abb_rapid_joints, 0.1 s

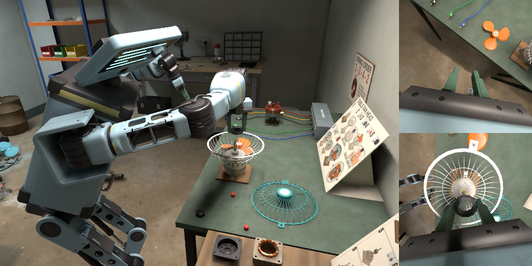R joints 127 3 -86 62 -85 98 -30, 576 11 1016, 2 0 -100, 100 0 2, 49. L joints 114 87 -61 135 -92 91 48, 406 376 1043, 42 0 -91, 0 -100 0, 30. Torso joints 391. Base. Camera 328 -951 1467, 9 90 -43, 99 -12 -4
T_ROB_R: MoveAbsJ [127.4,2.8,-86.1,62.4,-84.5,97.7,-29.8], vmax, fine, tool0;
T_ROB_R: g_MoveTo 48.9;
T_ROB_L: MoveAbsJ [113.9,86.6,-61.4,135.1,-91.7,91.0,48.1], vmax, fine, tool0;
T_ROB_L: g_MoveTo 30.1;
Set_torso [390.8];
Set_base [0.0,0.0,0.0];

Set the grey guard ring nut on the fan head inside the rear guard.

T_ROB_R: MoveAbsJ [126.9,2.9,-86.4,62.8,-84.8,97.2,-29.5], vmax, fine, tool0;
T_ROB_R: g_MoveTo 38.9;
Set_base [0.0,-0.1,0.0];
